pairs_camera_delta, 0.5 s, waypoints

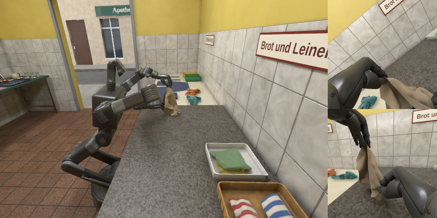R -15 -29 1326, 48 28 83, 85 -37 -37, 0, tips 15 41 125, 22 49 125, 7 49 126, -13 47 122, -28 49 109. L 49 -186 1332, 51 83 24, -84 41 36, 0, tips 15 -42 125, 22 -51 126, 6 -47 126, -12 -47 122, -28 -48 109. Base. Camera 604, -3 -91 -41

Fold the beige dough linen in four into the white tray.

R: position x=+30 y=-11 z=-51 rotation rx=-5.9 ry=-2.0 rz=-1.9 thumb thumb_x=+5 thumb_y=+35 thumb_z=-19 index index_x=-3 index_y=-20 index_z=-9 middle middle_x=-2 middle_y=-12 middle_z=-7 ring ring_x=+0 ring_y=+0 ring_z=+0 little little_x=+0 little_y=+0 little_z=+0 | L: position x=+22 y=-10 z=-15 rotation rx=-0.9 ry=+0.8 rz=+0.5 grip=+1 thumb thumb_x=+5 thumb_y=-36 thumb_z=-20 index index_x=-4 index_y=+22 index_z=-11 middle middle_x=+0 middle_y=+10 middle_z=-6 little little_x=+0 little_y=-1 little_z=+0 | base forward=+0 left=+0 turn_left=+0.0
